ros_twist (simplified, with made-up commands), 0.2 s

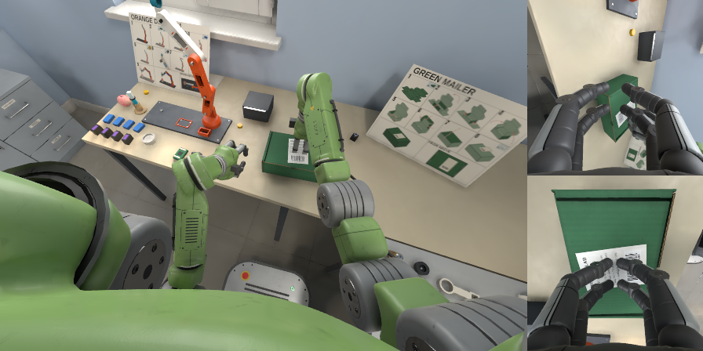R 585 -6 107, 0 0 -100, -100 -4 0, 4, tips 19 -10 147, 18 10 146, -18 10 147, -18 -10 147. L 447 184 170, 70 -10 -70, 70 -10 71, 16, tips 18 16 147, 18 -16 147, -18 -16 146, -18 16 146. Base. Camera 98 17 721, 48 12 -87, 24 -97 0

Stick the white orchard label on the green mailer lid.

right_twist: {linear: {x: -0.134, y: -0.021, z: 0.000}, angular: {x: 0.00, y: 0.00, z: 0.00}}
right_gripper: {position: 0.004}
right_thumb: {thumb_x: 0.000, thumb_y: 0.000, thumb_z: 0.000}
right_index: {index_x: 0.000, index_y: 0.000, index_z: 0.000}
right_middle: {middle_x: 0.000, middle_y: 0.000, middle_z: 0.000}
right_ring: {ring_x: 0.000, ring_y: 0.000, ring_z: 0.000}
left_twist: {linear: {x: 0.000, y: 0.000, z: 0.000}, angular: {x: 0.00, y: 0.00, z: 0.00}}
left_gripper: {position: 0.016}
left_thumb: {thumb_x: 0.000, thumb_y: 0.000, thumb_z: 0.000}
left_index: {index_x: 0.000, index_y: 0.000, index_z: 0.000}
left_middle: {middle_x: 0.000, middle_y: 0.000, middle_z: 0.000}
left_ring: {ring_x: 0.000, ring_y: 0.000, ring_z: 0.000}
cmd_vel: {linear: {x: 0.000, y: 0.000}, angular: {z: 0.00}}
